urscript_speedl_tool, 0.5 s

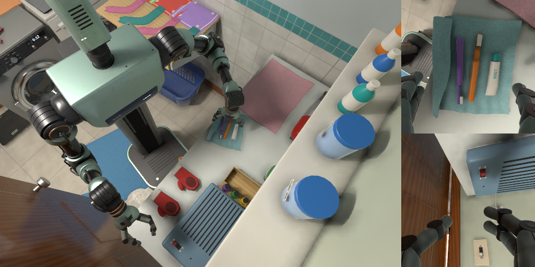R -208 939 -43, 49 64 -59, 76 0 64, 45, tips 0 -32 145, 12 31 146, -12 30 146. L 140 1094 498, -1 100 0, 95 1 -30, 126, tips 0 74 146, 12 -73 147, -12 -73 147. Base. Camera 2033, 0 93 37, 100 0 0

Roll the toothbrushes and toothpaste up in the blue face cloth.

speedl(in_tool([0.000, 0.000, 0.000, 0.00, 0.00, 0.00]), a=5) # right
rq_move(163) # right
set_thumb([0.000, 0.000, 0.000]) # right
set_index([0.000, 0.000, 0.000]) # right
set_middle([0.000, 0.000, 0.000]) # right
speedl(in_tool([-0.007, 0.011, 0.018, 0.17, 0.00, 0.00]), a=5) # left
rq_move(0) # left
set_thumb([0.000, -0.007, 0.003]) # left
set_index([0.000, 0.005, 0.003]) # left
set_middle([0.000, 0.006, 0.003]) # left
set_base([0.000, 0.000, 0.000])
